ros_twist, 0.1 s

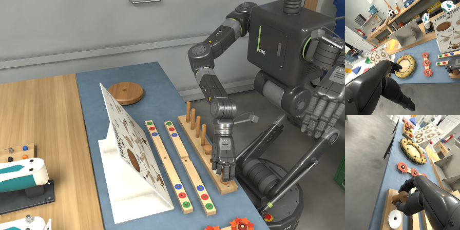R 457 266 59, 0 0 -100, 48 88 0, 22, tips 15 27 124, 23 65 125, 6 64 125, -10 40 66, -22 39 60. L 362 464 384, 0 0 -100, -96 -29 0, 96, tips 15 12 123, 21 -106 124, 4 -106 125, -13 -107 122, -28 -104 102. Base. Camera 990 866 852, -39 -72 -58, -88 47 0

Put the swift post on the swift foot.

right_twist: {linear: {x: 0.000, y: 0.000, z: 0.000}, angular: {x: 0.00, y: 0.00, z: 0.00}}
right_gripper: {position: 0.005}
right_thumb: {thumb_x: 0.013, thumb_y: 0.034, thumb_z: -0.023}
right_index: {index_x: -0.005, index_y: -0.026, index_z: -0.011}
right_middle: {middle_x: 0.000, middle_y: -0.025, middle_z: -0.009}
right_ring: {ring_x: 0.000, ring_y: 0.000, ring_z: 0.000}
right_little: {little_x: 0.000, little_y: 0.000, little_z: 0.000}
left_twist: {linear: {x: 0.000, y: 0.000, z: 0.000}, angular: {x: 0.00, y: 0.00, z: 0.00}}
left_gripper: {position: 0.096}
left_thumb: {thumb_x: 0.000, thumb_y: 0.000, thumb_z: 0.000}
left_index: {index_x: 0.000, index_y: 0.000, index_z: 0.000}
left_middle: {middle_x: 0.000, middle_y: 0.000, middle_z: 0.000}
left_ring: {ring_x: 0.000, ring_y: 0.000, ring_z: 0.000}
left_little: {little_x: 0.000, little_y: 0.000, little_z: 0.000}
cmd_vel: {linear: {x: 0.000, y: 0.000}, angular: {z: 0.00}}
